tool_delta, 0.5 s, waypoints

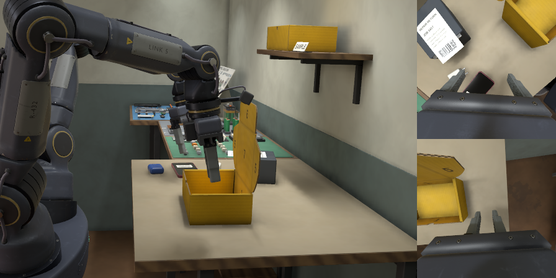R 19 262 986, 17 98 2, 12 0 -99, 26. L -27 299 1445, 25 96 -10, -69 11 -72, 98. Base. Camera 404, 1 19 98, 100 -3 0

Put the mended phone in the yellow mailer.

R500500501 L420452493481480560500 B500500500
